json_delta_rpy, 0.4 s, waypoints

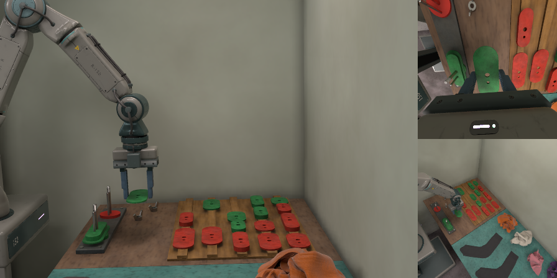R 457 47 121, 1 1 -100, 100 0 1, 51. Base. Camera 655 -1321 478, -1 99 -16, 100 0 -3

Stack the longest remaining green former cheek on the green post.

{"arm": {"position": {"x": -39.3, "y": -19.5, "z": 3.4}, "rotation": {"roll": -0.2, "pitch": 0.3, "yaw": -0.1}, "grip": 0.38}, "base": {"forward": -0.2, "left": 0.0, "turn_left": 0.0}}
